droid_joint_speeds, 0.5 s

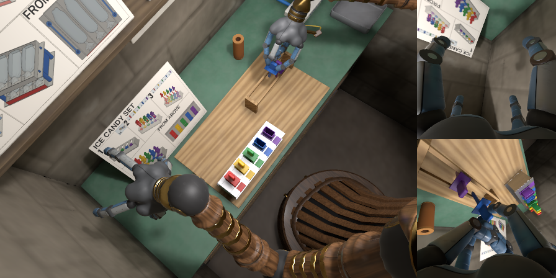R joints 45 52 -86 90 80 -77 -62, 666 -66 201, -10 52 -85, -17 83 53, 0, tips 0 35 114, 21 -3 181, -1 -8 139, -19 0 180. L joints 82 20 -53 137 9 -103 -18, 565 575 423, 59 40 -71, -80 12 -59, 195, tips 0 110 179, 110 0 179, 0 -110 179, -110 0 179. Torso joints 538. Base. Camera 271 431 1211, 31 -11 -94, -63 -77 -11

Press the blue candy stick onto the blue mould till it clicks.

[-0.08, 0.02, -0.01, 0.46, -0.11, -0.05, 0.54, 1.00, 0.000, 0.000, 0.000, 0.000, 0.000, 0.000, 0.000, 0.000, 0.000, 0.000, 0.000, 0.000, 0.00, 0.00, 0.00, 0.00, 0.00, 0.00, 0.00, 0.00, 0.000, 0.000, 0.000, 0.000, 0.000, 0.000, 0.000, 0.000, 0.000, 0.000, 0.000, 0.000, -0.001, 0.000, 0.000, 0.000]
